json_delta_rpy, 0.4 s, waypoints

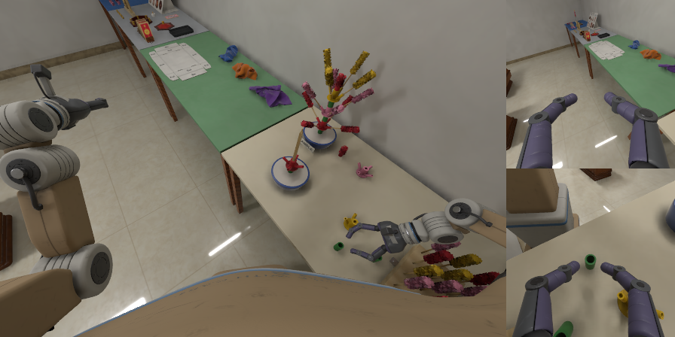R 206 -361 73, 8 71 -70, 99 -11 0, 31, tips 0 -25 145, 0 23 146. L 564 378 433, 88 18 -44, 15 -98 -10, 41, tips 0 29 146, 0 -28 147. Base. Head -7 55. Camera 86 -10 753, 56 -6 -83, -11 -99 0

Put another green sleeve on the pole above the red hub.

{"right": {"position": {"x": 2.9, "y": 24.0, "z": -42.9}, "rotation": {"roll": -0.1, "pitch": -0.1, "yaw": 0.0}, "grip": 0.19, "thumb": {"thumb_x": 0.0, "thumb_y": 4.5, "thumb_z": 1.2}, "index": {"index_x": 0.0, "index_y": -3.5, "index_z": 0.9}}, "left": {"position": {"x": 0.1, "y": 0.0, "z": 0.0}, "rotation": {"roll": -0.1, "pitch": 0.0, "yaw": 0.0}, "grip": 0.33, "thumb": {"thumb_x": 0.0, "thumb_y": -0.4, "thumb_z": 0.5}, "index": {"index_x": 0.0, "index_y": -0.5, "index_z": 0.2}}, "base": {"forward": 0.0, "left": -0.1, "turn_left": 0.0}}
